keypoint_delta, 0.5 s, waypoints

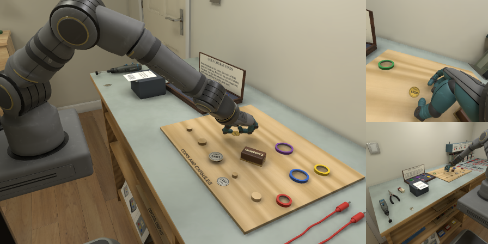R 161 431 682, -2 90 43, 100 0 6, 22, tips 13 16 91, 14 63 91, 5 36 62. Base. Camera 456, 0 50 87, 100 0 0

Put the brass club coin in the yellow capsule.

R499516523504500500495500499t500501500i500499500m500500500 B500500500
